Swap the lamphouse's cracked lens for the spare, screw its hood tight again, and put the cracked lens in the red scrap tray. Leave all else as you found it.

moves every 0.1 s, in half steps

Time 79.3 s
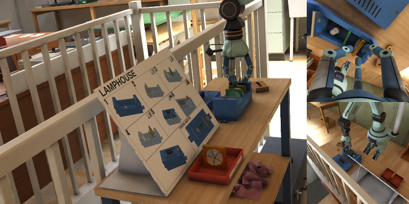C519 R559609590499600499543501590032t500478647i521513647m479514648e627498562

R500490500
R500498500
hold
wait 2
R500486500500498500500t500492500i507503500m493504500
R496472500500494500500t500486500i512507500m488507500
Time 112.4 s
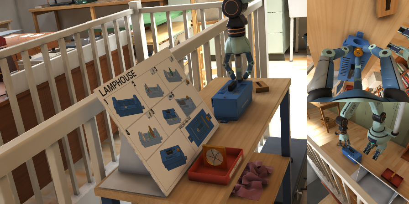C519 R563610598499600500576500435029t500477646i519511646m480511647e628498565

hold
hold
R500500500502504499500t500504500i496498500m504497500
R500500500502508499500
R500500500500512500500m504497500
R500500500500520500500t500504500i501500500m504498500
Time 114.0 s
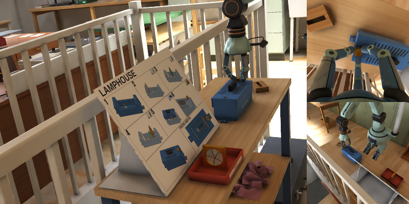C519 R563610598500600500426500432019t500482646i516508646m485509646e628498564

R500498500499608498500
R500498500502606499500
R500498500502608499500
R500498500500606500500
R498498501500606500500
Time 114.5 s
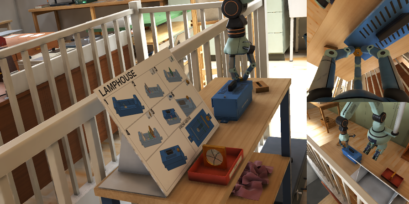C519 R563610598500600500404500526019t500482646i516508646m485509646e628498565

R498498501502608499500
R500498500502606499500
R500498500500604500500
R500498500500608500500
R500498500500608500500
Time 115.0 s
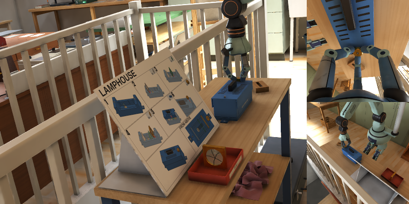C519 R563610598500600500471500596019t500482646i515508646m485508646e627499565

R500498500500606500500
R500498500502608499500
R500498500502608499500
R498498501500608500500
R498498501500606500500i489494494m511492494
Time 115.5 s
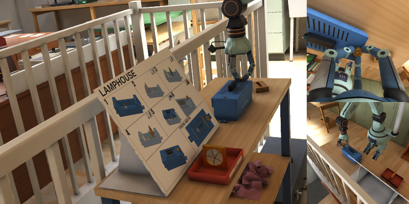C519 R563610598500600500565500576019t500482646i515508646m484509646e628499565

R500498500502606499500
R500498500502606499500
R500498500500606500500
R498498501500592500500
R498498501500572500500
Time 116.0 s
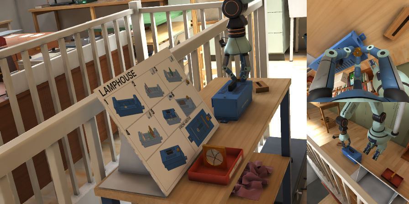C519 R563610598500600500599500490019t500482646i515508646m484508646e628498565

R500498500500540500500
hold
Rt500507497i491494496m509493495
Rt500506497i493495497m507494496
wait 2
R498498501
R498496501
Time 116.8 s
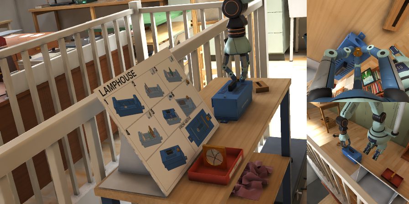C519 R563610598500600500596500472020t500482645i516509646m484509646e628498565

hold
R498498501500502500500t500507497i491494495m510493495
Rt500508496i489493494m511492494
Rt500509496m512492494
R500496500500496500500t500504498i494496497m506496497
R500496500500492500500t500499500i500500501m500499500
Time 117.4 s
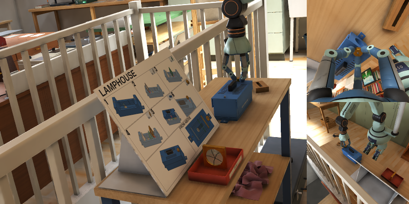C519 R563610598500600499596500473020t500483645i516509646m484509646e628498565

R500498500500476500500t500498500i502501500m498501500
R500498500500448500500t500497500i503501500m498501500
R500498500500422500500t500498500
R500500500500400500500
R500502500498388501500t500501500
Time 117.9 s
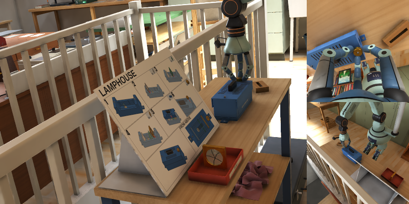C519 R563609598500600500596500529026t500479646i519510646m482510647e628498565

R500502500498386501500t500501500i501501500m499501500
R500500500499386503500t500499501
R500500500499382503500
R500500500500384500500
R500500500500386500500t500499500
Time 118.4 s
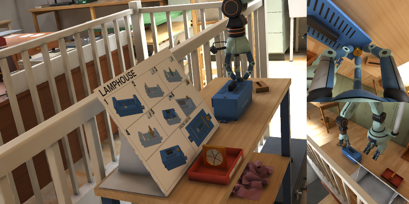C519 R563609598500600500518500598028t500479646i519511646m481511647e628498565

R500500500498386501500t500499500m500501500
R500500500498382501500
R500500500500384500500
R500500500500384500500
R500500500498384501500
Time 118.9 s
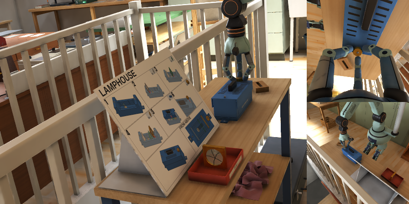C519 R563609598500600500421500561029t500478646i519511646m481511647e628498565

R500500500498384501500
R500500500500382500500
R500500500500384500500
R500500500498386501500
R500500500498386501500
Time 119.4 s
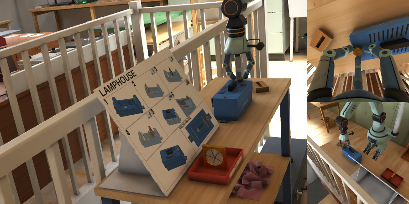C519 R563609598500600500409500459029t500478646i519511646m481511647e628498565

R500500500501384502500
R500500500501384502500
R500500500498384501500
R500500500498384501500
R500500500500384500500
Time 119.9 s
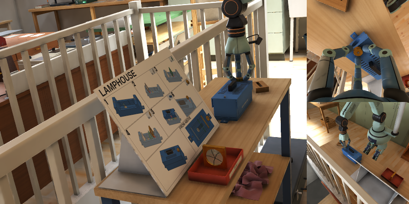C519 R563609598500600500496500400029t500478646i519511646m481511647e628498565

R500500500501386502500
R500500500500392500500
R500500500500408500500
R500500500498438501500
R500500500498474501500
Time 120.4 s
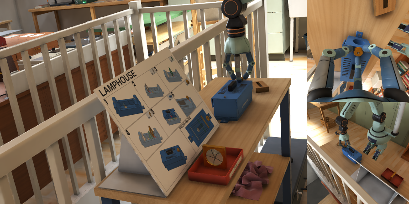C519 R563609598500600500574500433029t500478646i519511646m481511647e628498565

R500500500500494500500
hold
hold
hold
R500500500500504500500t500505500i496498500m505497500
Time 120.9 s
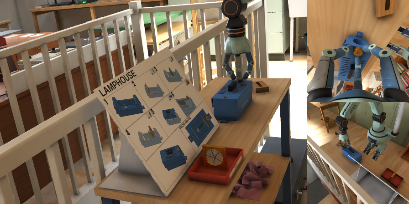C519 R563609598500600500576500435028t500478646i519511646m481511647e628499565

R500500500500508500500
R500500500500512500500t500505500i496498500m505497500
R500500500500520500500t500501499i498499499m502498498
R500500500500540500500t500504498i493496497m507496496
R500500500502562499500t500508496i488494494m512493493
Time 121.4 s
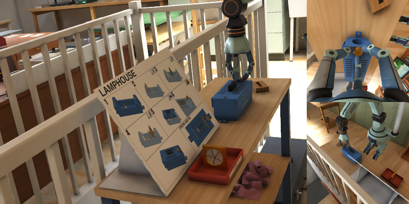C519 R563610598500600500557500418021t500482646i517509646m485510646e628498565

R500498500502582499500t500510496i486494493m513492493
R500498500500598500500t500509496
R500498500500606500500
R500498500502606499500
R500498500502606499500m511492493
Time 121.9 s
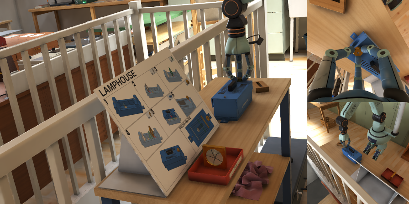C519 R563610598500600501467501405019t500483646i516508646m486509646e628498564

R500498500500606500500
R500498500500606500500
R500498500500608500500
R500498500500606500500
R500498500499606498500
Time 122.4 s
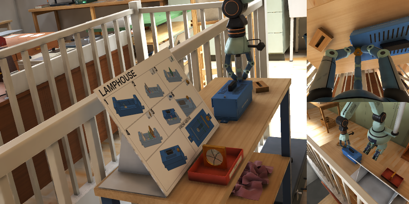C519 R563610598500600500403500477019t500483646i516508646m485509646e628498564

R500498500499606498500
R498498501500606500500
R498498501502606499500
R500498500502606499500
R500498500500606500500
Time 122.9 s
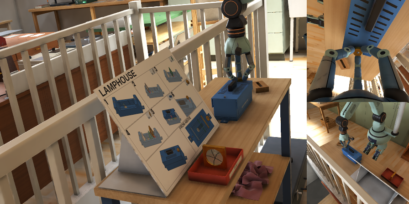C519 R563610598501600500428500569019t500482646i516508646m485508646e627499565

R498498501500606500500
R498498501502608499500
R498498501502608499500
R500498500500606500500
R500498500500606500500
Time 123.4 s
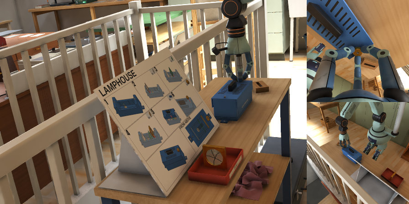C519 R563610598500600499520501598019t500482646i515508646m485508646e627499565

R500498500502608499500
R498498501502606499500
R498498501502606499500
R500498500500608500500
R500498500500608500500
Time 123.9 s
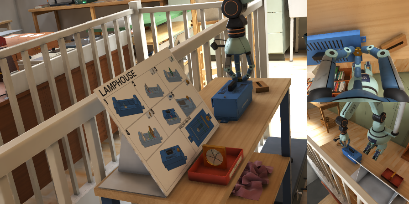C519 R563610598500600499594500535019t500483646i515509646m484509646e628499565

R500496500502604499500
R500496500502590499500
R500498500500572500500
R500498500500542500500
hold
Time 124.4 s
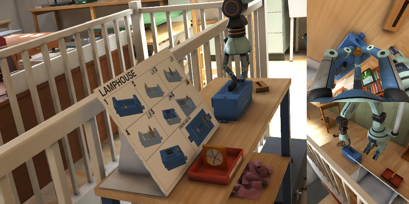C519 R563610598500600500596500472019t500483646i515509646m484509646e628498565

hold
hold
R498496501500496500500t500505497i494497497m506496497
R498496501500486500500t500501500i499500500m501500500
R500498500500462500500t500498500i502501500m498501500
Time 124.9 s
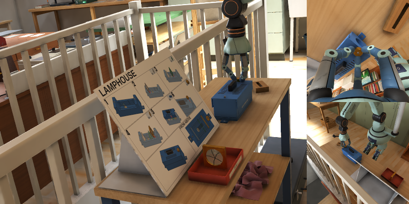C519 R563610598500600500598500481021t500482646i516510646m483509647e628498565

R500498500500436500500t500496501i503501500m498501500
R500498500500412500500t500497500
R500500500498394501500
R500502500498388501500
R500502500500386500500
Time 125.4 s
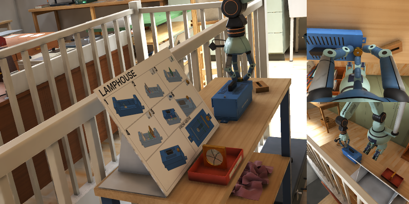C519 R563609598500600500575500566026t500479646i518511646m481510647e628499565

R502500499500384500500
R502500499498386501500
R500500500498386501500t500499500m500501500
R498500501500384500500i501500500m499501500
R500500500500386500500
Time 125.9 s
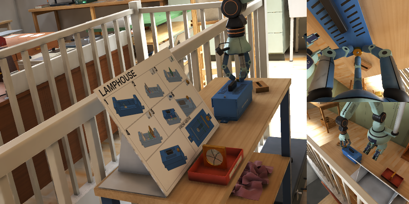C519 R563609598501600500476500597028t500478646i519511646m481511647e627499565

R500500500498386501500t500499500
R500500500498384501500
R500500500498386501500
R500500500500386500500
R500500500500384500500
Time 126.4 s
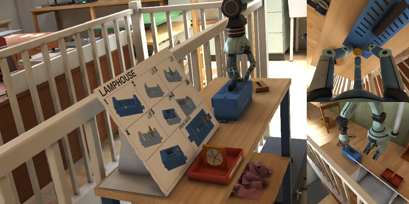C519 R563609598500600501403500524029t500477646i519511646m480511647e628498565

R500500500498386501500
R500500500498386501500
R500500500501384502500
R500500500501384502500
R500500500500386500500
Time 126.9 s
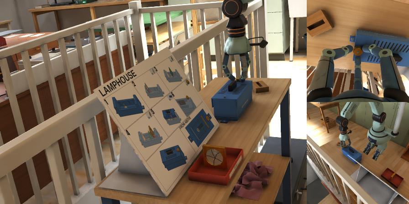C519 R563609598499600501426500433029t500477646i519511646m480511647e628498564

R500500500500390500500
R500500500498404501500
R500500500500422500500
R500500500500454500500
hold
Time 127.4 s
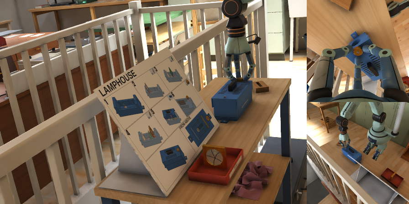C519 R563609598500600500496500400029t500477646i519511646m480511647e628498565

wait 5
R500502500
hold
hold
hold
Rt500504500i496498500m504498500
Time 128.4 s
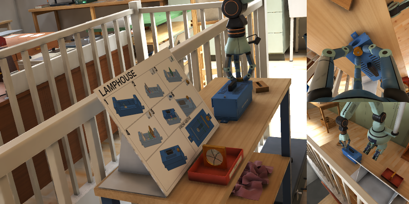C519 R563610598500600500495500400029t500477646i519511646m480511647e628498565

hold
Rt500504500m504498500
Rt500500501i499500500m501500500
Rt500503498i495497497m505497497
R500500500t500507497i490494495m509495495
Rt500505497i493496496m506496496
Rt500506497i492495496m507496496
R500498500500514500500t500507497i490494495m509495496
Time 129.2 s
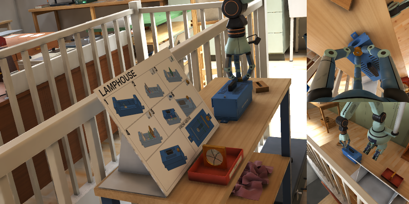C519 R563610598500600500495500400021t500482646i516510646m485509645e628498565

R500498500500538500500m510495496
R500498500500562500500
R500498500502582499500i489495495
R500498500502592499500t500508497i488495495m509493495
R500498500500596500500t500509496i486494493m510492494
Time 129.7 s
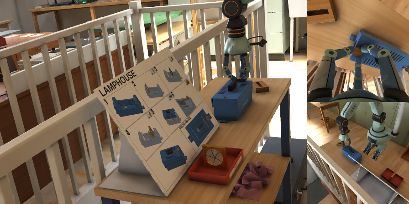C519 R563610598500600501446500416020t500482646i517508646m486509646e628498564

R500498500500596500500t500511495i485493492m512491493
R500498500499596498500i484493492
R500498500499596498500
R500498500500594500500i485493492
R500498500502596499500
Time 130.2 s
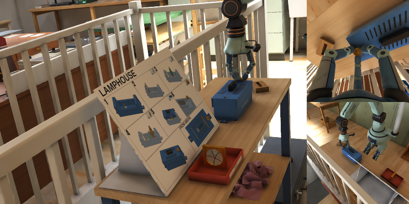C519 R563610598500600500400500499019t500482646i516508646m485508646e628499565

R500498500502596499500
R500498500500596500500
R500498500500596500500
R500498500500590500500
R499498498500576500500
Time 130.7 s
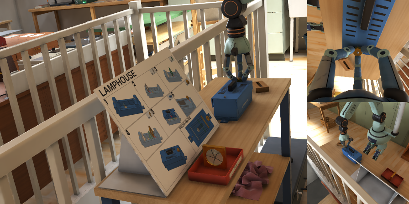C519 R563610598500600500437500578019t500482646i516508646m485508646e627499565

R499498498500558500500
R499498498500546500500t500510495i487495493m511492493
R499498498500540500500t500511494i485494492m513491492
R500498500500538500500
R498498501500536500500t500511495i486493493
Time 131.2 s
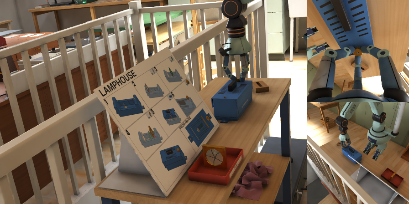C519 R563610598500600500477500597019t500482645i515508646m485509646e628499565

R498498501500536500500t500509496i488495494m511492494
R499498498502536499500t500508497i490496495m509493495
R499498498502536499500t500509496i488496494m510492494
R498498501500530500500t500510495i486495493m512490493
R498498501500522500500t500511495i485495493m512488492
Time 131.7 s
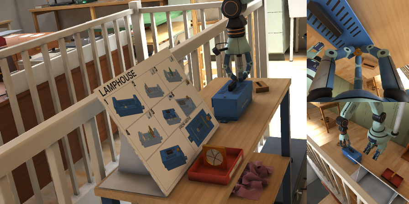C519 R563610598501600500509500600019t500482645i516507645m486510646e627499565

R498498501500516500500
R500498500500512500500i485496493
R500498500500512500500
R500498500500512500500
R498498501500512500500i484497493m512487492
